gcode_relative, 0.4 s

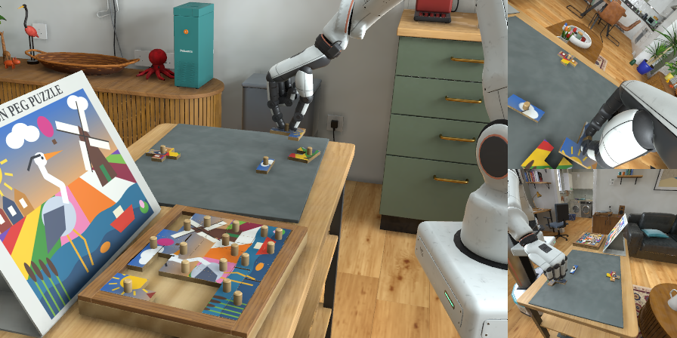R 402 -502 838, 0 0 -100, 94 -34 1, 0, tips 21 51 177, 23 80 178, 9 63 96, -14 59 85, -31 57 77. Base. Camera 555 983 1301, -5 -93 -37, -100 4 3

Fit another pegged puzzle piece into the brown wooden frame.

G91 G1 X46.5 Y89.9 Z-0.1 A0.2 B-0.3 C-9.1 S0.0
M100 (index) 0.1 1.0 0.4
